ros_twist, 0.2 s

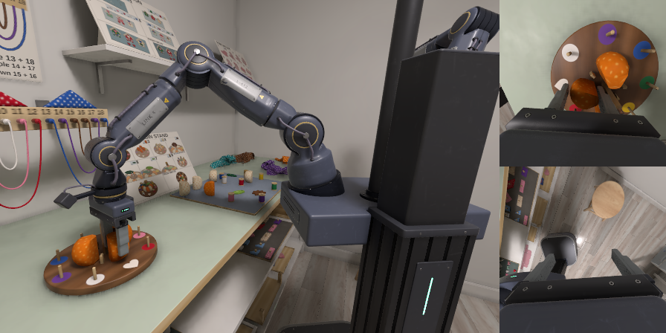R 407 -367 372, 0 0 -100, 0 -100 0, 110. L -54 677 59, 0 1 -100, 62 78 1, 53. Base. Camera -573 421 378, 97 -12 -23, -11 -99 3

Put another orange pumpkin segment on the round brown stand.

right_twist: {linear: {x: 0.000, y: 0.000, z: 0.000}, angular: {x: 0.00, y: 0.00, z: 0.00}}
right_gripper: {position: 0.110}
left_twist: {linear: {x: 0.000, y: 0.000, z: 0.000}, angular: {x: 0.00, y: 0.00, z: 0.00}}
left_gripper: {position: 0.064}
cmd_vel: {linear: {x: 0.000, y: 0.000}, angular: {z: 0.00}}
